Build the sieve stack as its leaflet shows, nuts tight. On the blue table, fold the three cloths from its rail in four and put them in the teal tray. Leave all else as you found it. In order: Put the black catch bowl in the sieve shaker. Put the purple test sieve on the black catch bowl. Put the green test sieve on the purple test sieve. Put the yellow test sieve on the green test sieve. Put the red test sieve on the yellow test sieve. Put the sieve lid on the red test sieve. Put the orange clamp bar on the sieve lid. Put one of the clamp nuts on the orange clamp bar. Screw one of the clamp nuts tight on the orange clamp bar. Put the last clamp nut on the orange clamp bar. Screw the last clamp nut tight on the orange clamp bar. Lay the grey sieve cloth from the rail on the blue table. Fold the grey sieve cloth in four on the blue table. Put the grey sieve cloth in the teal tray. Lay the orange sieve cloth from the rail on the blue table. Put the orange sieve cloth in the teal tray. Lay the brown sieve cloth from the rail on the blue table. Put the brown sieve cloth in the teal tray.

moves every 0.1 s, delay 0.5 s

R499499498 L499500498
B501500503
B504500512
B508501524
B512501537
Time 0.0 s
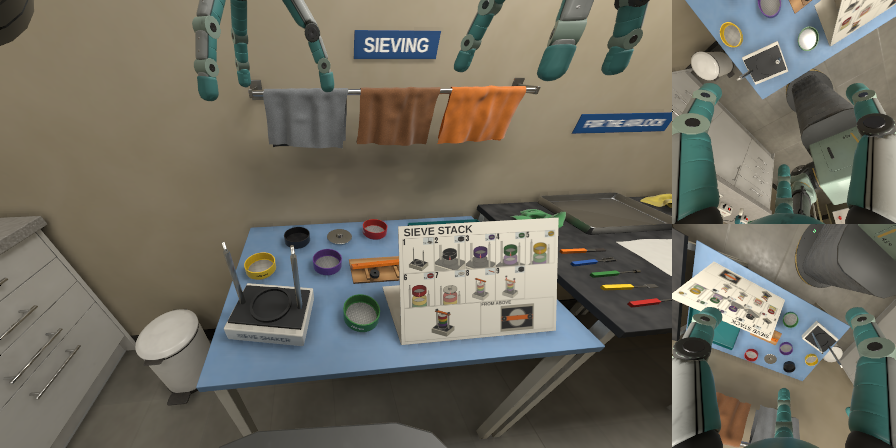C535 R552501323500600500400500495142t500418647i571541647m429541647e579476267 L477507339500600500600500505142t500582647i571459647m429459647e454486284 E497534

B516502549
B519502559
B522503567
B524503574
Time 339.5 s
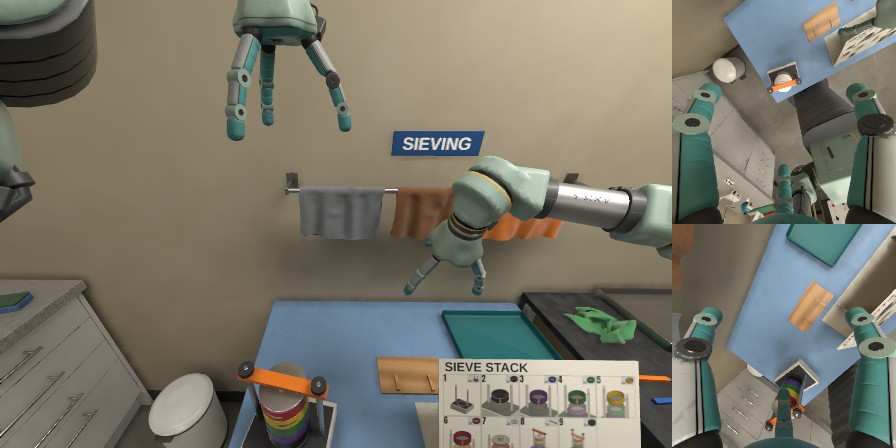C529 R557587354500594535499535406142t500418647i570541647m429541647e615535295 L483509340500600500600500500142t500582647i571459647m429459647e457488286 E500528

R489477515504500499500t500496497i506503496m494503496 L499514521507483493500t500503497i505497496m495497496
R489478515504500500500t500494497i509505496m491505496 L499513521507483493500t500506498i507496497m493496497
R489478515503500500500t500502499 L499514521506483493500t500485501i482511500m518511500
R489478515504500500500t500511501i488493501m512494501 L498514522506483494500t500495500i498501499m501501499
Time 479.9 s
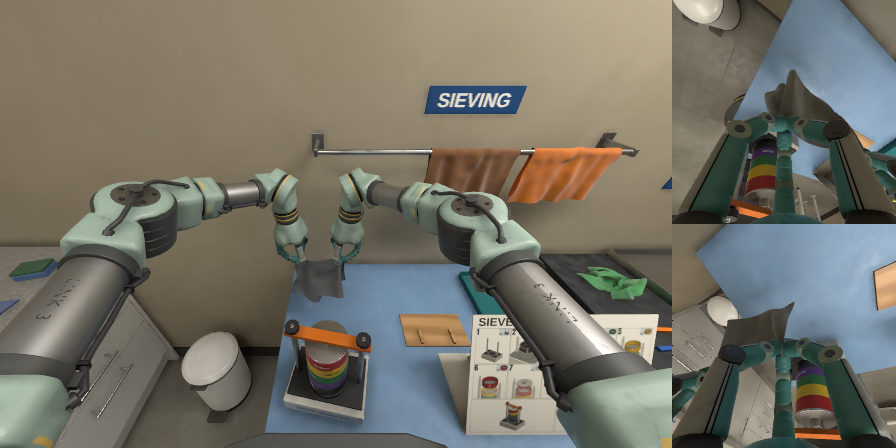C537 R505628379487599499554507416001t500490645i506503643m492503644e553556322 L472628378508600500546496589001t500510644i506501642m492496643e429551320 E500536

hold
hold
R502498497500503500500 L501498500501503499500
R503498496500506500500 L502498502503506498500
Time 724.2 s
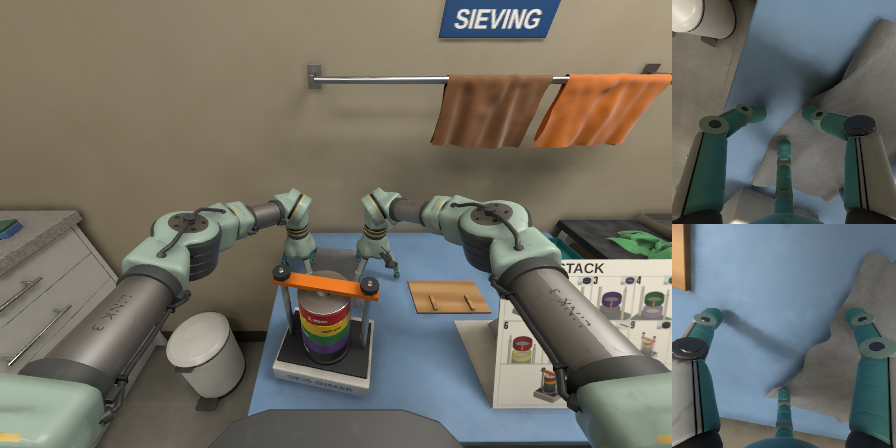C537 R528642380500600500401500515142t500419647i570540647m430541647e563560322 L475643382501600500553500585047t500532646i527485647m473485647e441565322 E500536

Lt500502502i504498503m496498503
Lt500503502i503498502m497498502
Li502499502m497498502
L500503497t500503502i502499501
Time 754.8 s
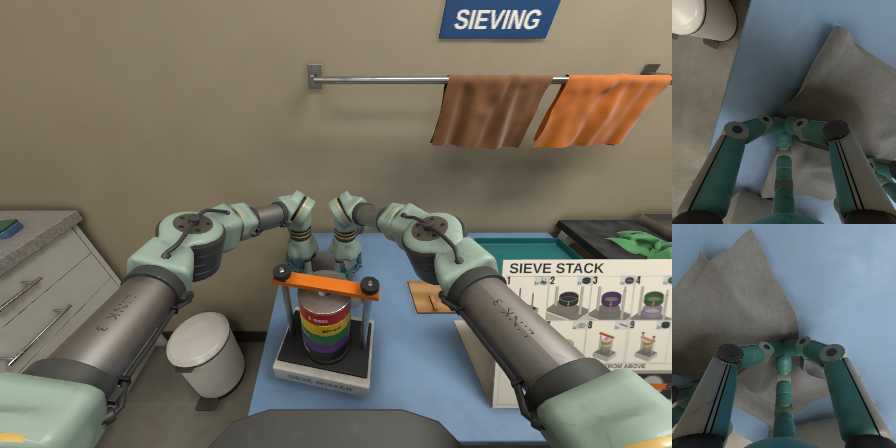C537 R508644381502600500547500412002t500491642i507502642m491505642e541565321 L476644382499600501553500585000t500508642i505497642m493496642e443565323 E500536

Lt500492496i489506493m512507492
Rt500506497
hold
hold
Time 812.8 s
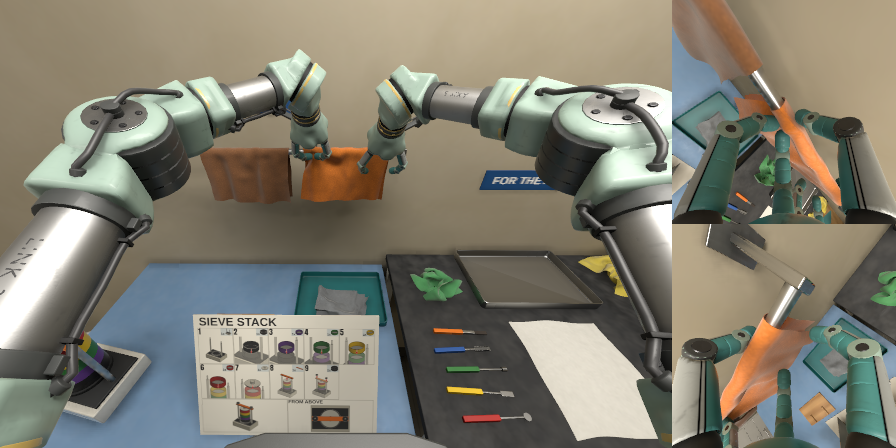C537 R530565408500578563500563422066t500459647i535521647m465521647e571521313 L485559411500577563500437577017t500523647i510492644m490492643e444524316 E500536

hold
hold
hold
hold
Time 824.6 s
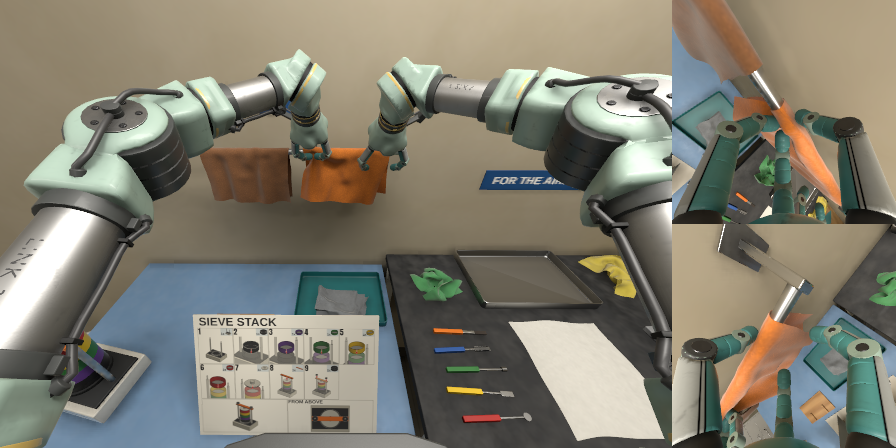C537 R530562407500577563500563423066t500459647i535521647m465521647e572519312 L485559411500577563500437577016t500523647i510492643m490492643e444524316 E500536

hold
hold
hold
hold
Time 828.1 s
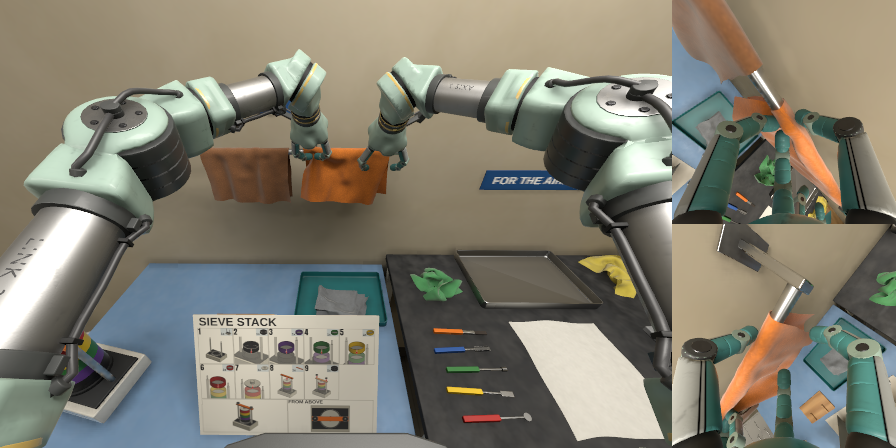C537 R530562407500578563500563422066t500459647i535521647m465521647e572519312 L485559411500577563500437577016t500523647i510492643m490492643e444524316 E500536

hold
hold
hold
hold
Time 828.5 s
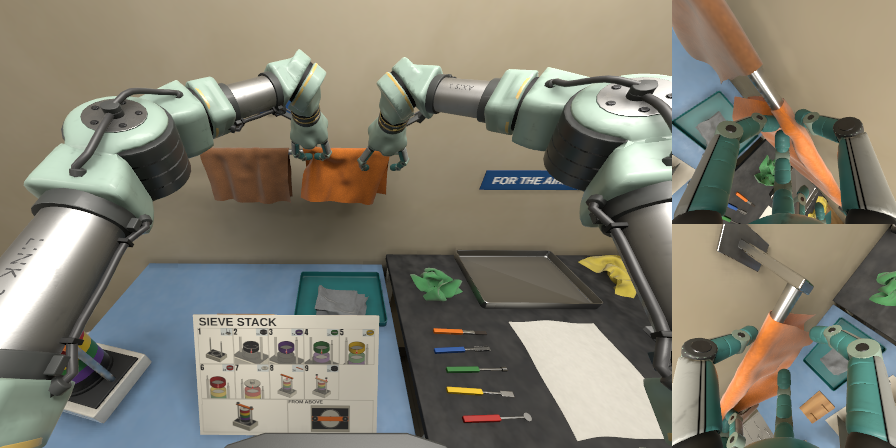C537 R530562407500578563500563422066t500459647i535521647m465521647e572519312 L485559411500577563500437577016t500523647i510492643m490492643e444524316 E500536

R499502497
R499503497
R499504497
R500505497
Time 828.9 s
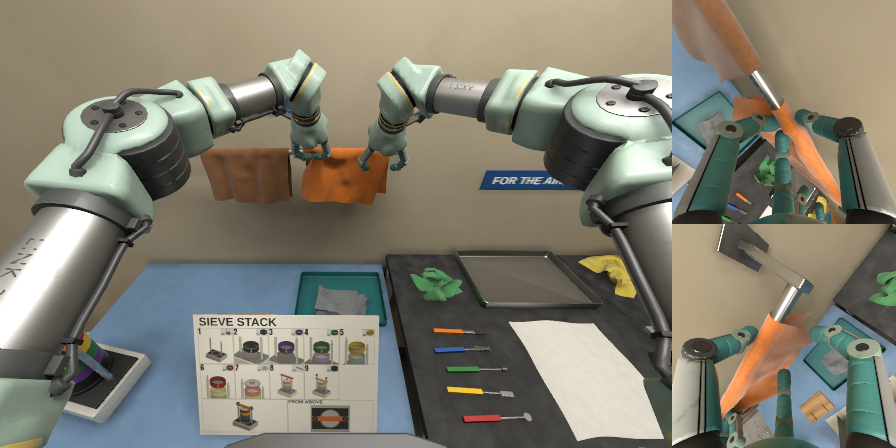C537 R530562407500578563500563422066t500459647i535521647m465521647e572519312 L485559411500577563500437577016t500523647i510492643m490492643e444524316 E500536

R500505498
R500505498
R500505497
R500504497
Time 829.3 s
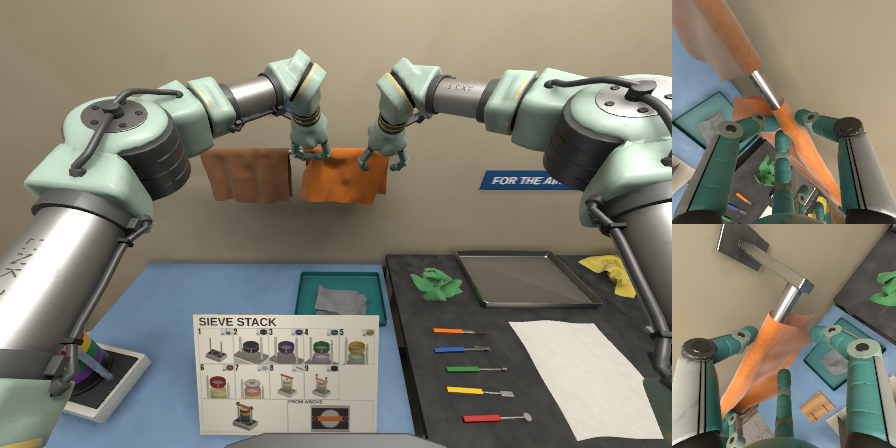C537 R530562407500577563500563423066t500458647i535521647m465521647e572519312 L485559411500577563500437577016t500523647i510492643m490492643e444524316 E500536

R500504496t500510499
R500504497
R499503499
R500502501t500511498
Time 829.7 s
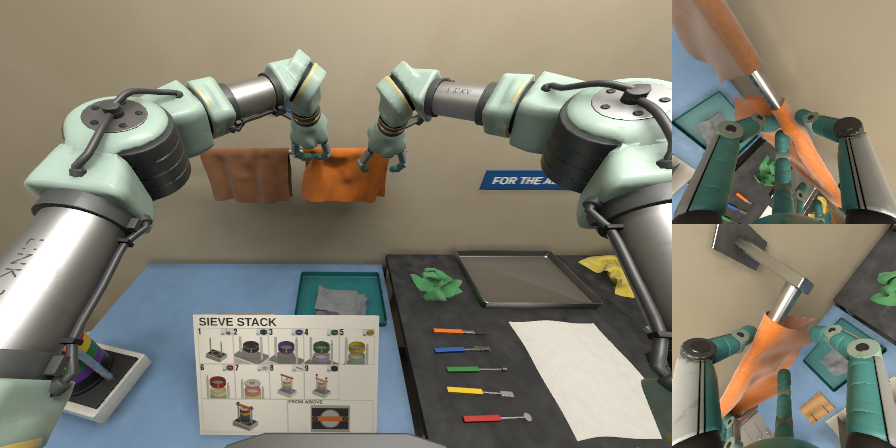C537 R530564407500577563500563423067t500458647i535521647m465521647e572520312 L485559411500577563500437577016t500523647i510492643m490492643e444524316 E500536

R499501501t500511498
hold
hold
hold
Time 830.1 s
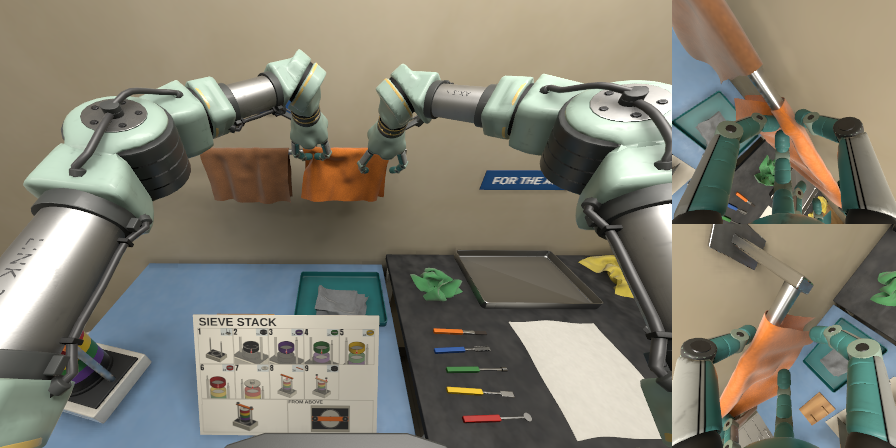C537 R530564408500578563500563422067t500457647i535521647m465521647e572520312 L485559411500577563500437577016t500523647i510492643m490492643e444524316 E500536

Rt500506499
hold
Rt500505499
hold
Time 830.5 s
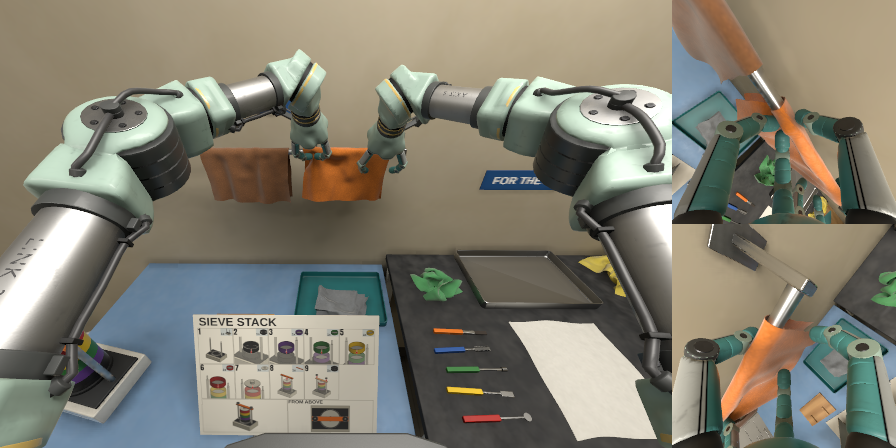C537 R530565409500578563500563422064t500461647i535521647m465521647e571521313 L485559411500577563500437577016t500523647i510492643m490492643e444524316 E500536

Rt500504499
Ri499499500m501499500
R500497497t500503500m502499500
R500495497t500502500i497498500m503498500
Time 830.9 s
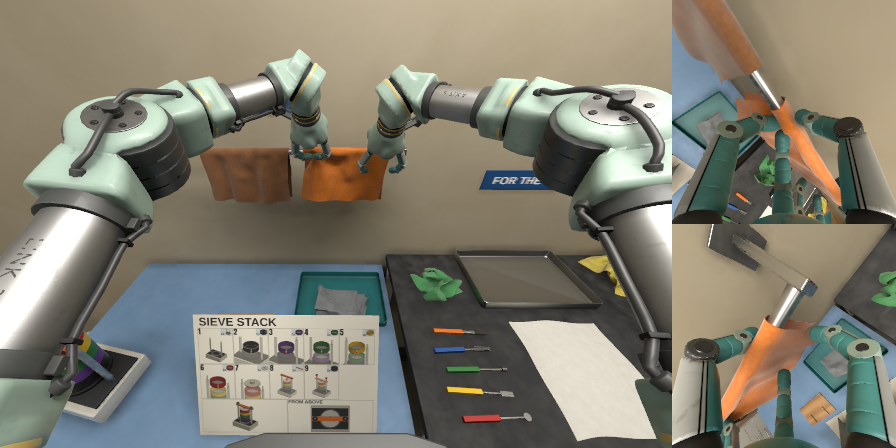C537 R530565409500578563500563422064t500461647i535521647m465521647e571521313 L485559411500577563500437577016t500523647i510492643m490492643e444524316 E500536

R500492497t500504499i496498499m504498499
R499491498t500504500i497498500m503498500
R499491498t500503499i497498499m503498499
R499492498t500506499i494496499m506496499
R500493499t500502500i499499500m501499500
R500494500t500503500i497498500m503498500
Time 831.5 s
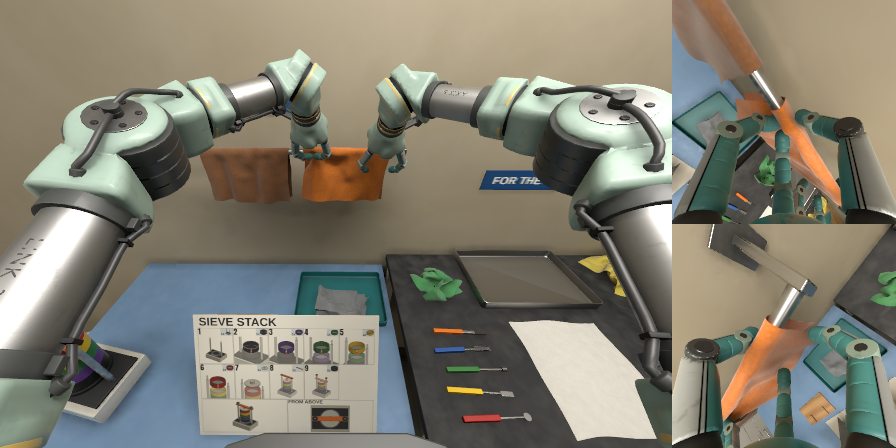C537 R530564409500578563500563422060t500462647i533519647m467519647e571521313 L485559411500577563500437577016t500523647i510492643m490492643e444524316 E500536

R500494501i499499501m501500501
R500495501t500504501i497498501m503498501
R500496500t500504500i497499500
Rt500502499i497499499m503499499
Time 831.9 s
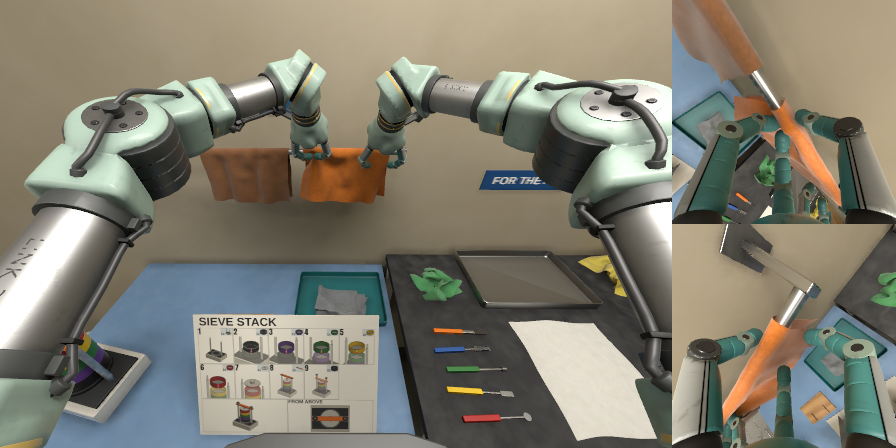C537 R530562409500578563500563422050t500466646i528516646m472516646e570520313 L485559411500577563500437577016t500523647i510492643m490492643e444524316 E500536

Rt500505498i492496497m508496497
Rt500502500i498499500m503499499
Rt500504500i495497499m505497499
Rt500502501i499499502m501499502
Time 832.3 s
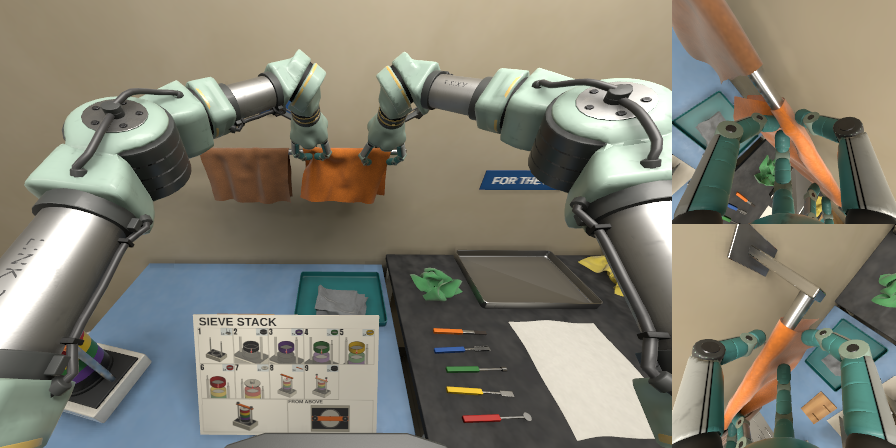C537 R530560410500578563500563422045t500470647i526515647m474515647e569520313 L485559411500577563500437577016t500523647i510492643m490492643e444524316 E500536

Rt500503500i498499501
Rt500504500m501499501
Ri497498499m503498499
Rt500507498i493496497m508496497
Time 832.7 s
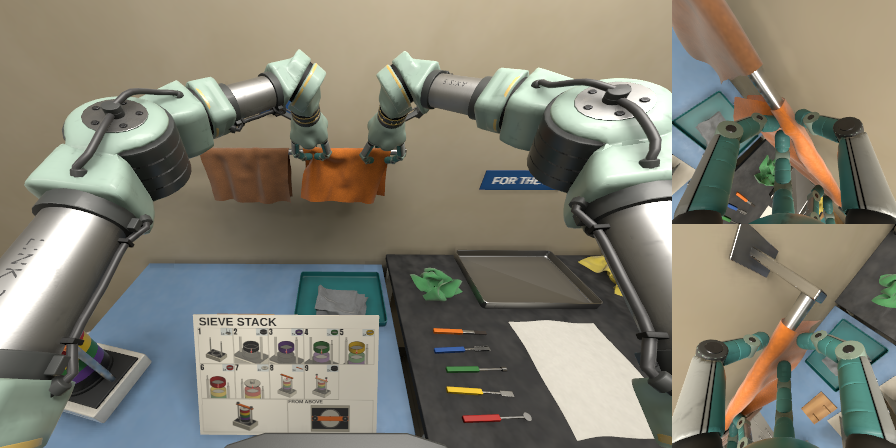C537 R530560410500578563500563422035t500473646i522513645m479513645e569520313 L485559411500577563500437577016t500523647i510492643m490492643e444524316 E500536

Rt500508497i492495496m508495496
Rt500508497
Ri497498499m503498499
hold
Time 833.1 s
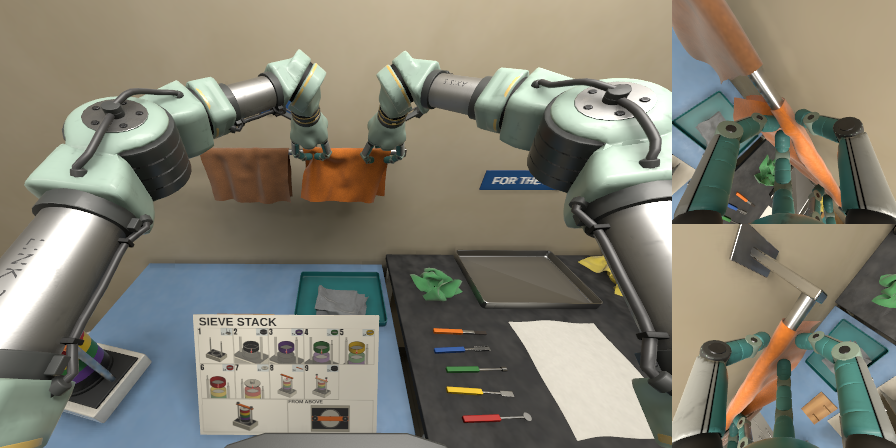C537 R530560410500578563500563422032t500474647i520511646m480511646e569520313 L485559411500577563500437577016t500523647i510492643m490492643e444524316 E500536

hold
Rt500508498i499499500
hold
Rm501499500
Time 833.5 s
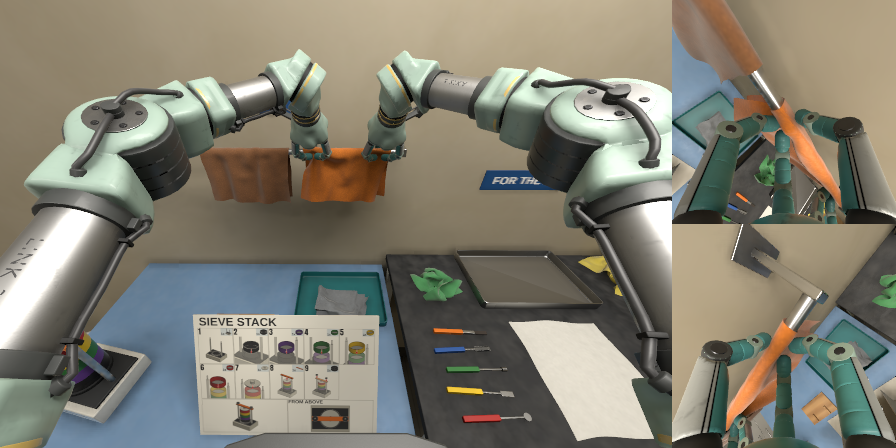C537 R530560410500578563500563422019t500475646i512507643m488507643e569520313 L485559411500577563500437577016t500523647i510492643m490492643e444524316 E500536

Rt500509497i498499500m502499500
hold
hold
Ri498498499
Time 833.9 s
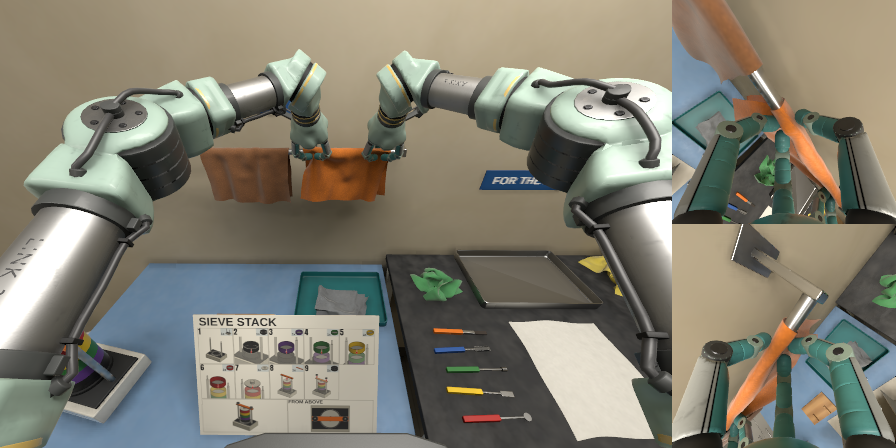C537 R530560410500578563500563422019t500475647i512507643m488507643e569520313 L485559411500577563500437577016t500523647i510492643m490492643e444524316 E500536

Rt500510497
hold
Rm502498499
Ri498498499
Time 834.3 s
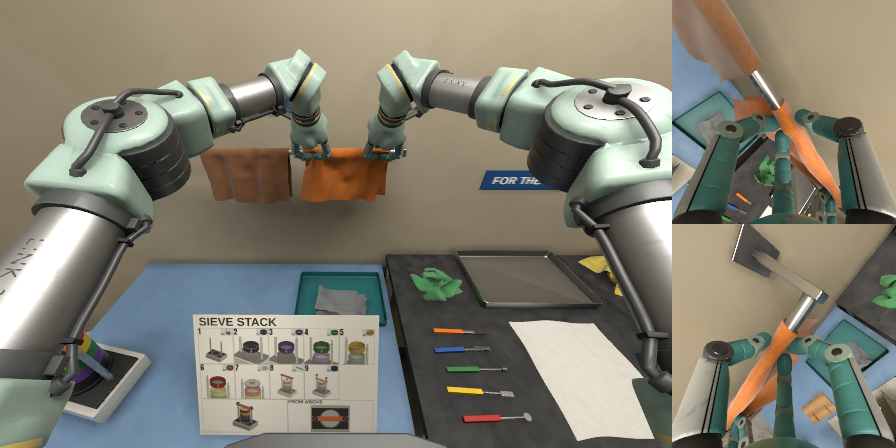C537 R530560410500578563500563422017t500475647i511507644m489507644e568520313 L485559411500577563500437577016t500523647i510492643m490492643e444524316 E500536

hold
hold
hold
hold
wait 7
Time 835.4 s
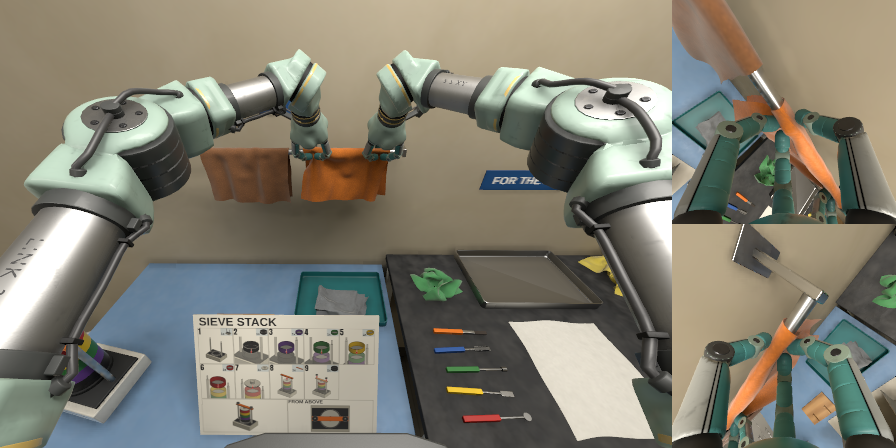C537 R530560410500578563500563422016t500476647i510507643m490507644e569520313 L485559411500577563500437577016t500523647i510492643m490492643e444524316 E500536

hold
hold
hold
hold
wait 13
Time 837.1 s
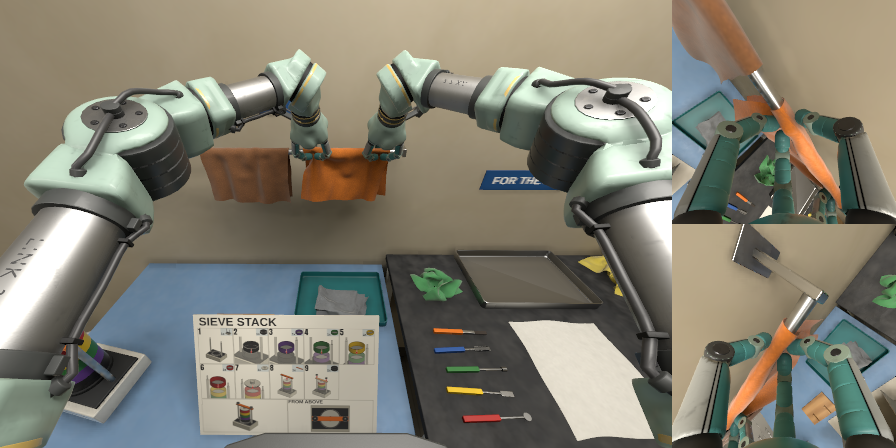C537 R530560410500578563500563422016t500476647i510507643m490507644e569520313 L485559411500577563500437577016t500523647i510492643m490492643e444524316 E500536

hold
hold
hold
hold
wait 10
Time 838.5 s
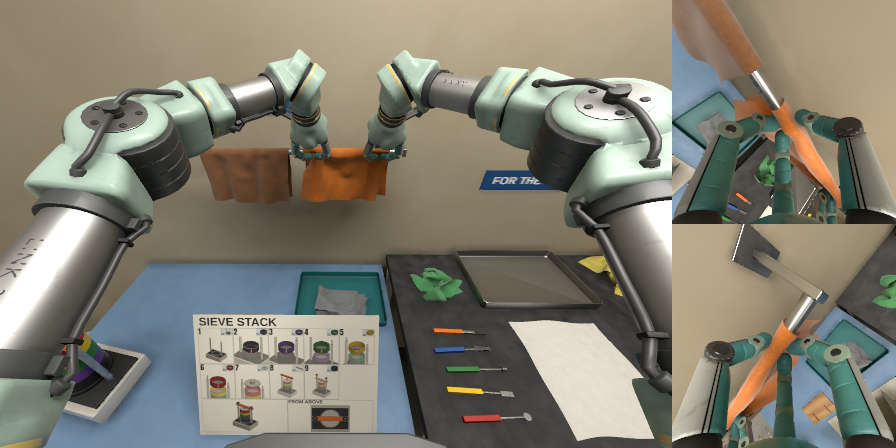C537 R530560410500578563500563422016t500476647i510507643m490507644e569520313 L485559411500577563500437577016t500523647i510492643m490492643e444524316 E500536

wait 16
R499499496 L500499497
R499498496t500513495i495496497m505496497 L500498496t500489496i496505497m504505498
R499497496t500515494i494495496m507495496 Lt500487495i494506496m505505497
R499497495i494495496 L500497495
R499496495 L500496495m505505497
R499496495 L500496495
R499496495i496496498 L499497495t500488495
R499496496 L499498497t500492497i500503500m500503500
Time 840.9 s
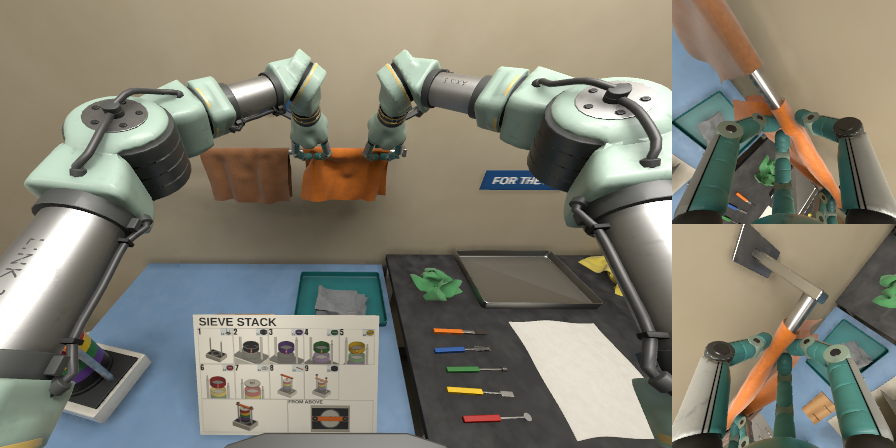C537 R530560410500578563500563422014t500476647i508506643m492506643e568520313 L486559411500577563500437577015t500523647i509492643m491492643e444524316 E500536

R499497496 L499498497t500496499i504500502m497500502
L500499498i503499502
R499500498t500510496m504497498 L500498499t500498500i501500501m499500501
R500500499i496498498 Lt500496499i499501500m501501499
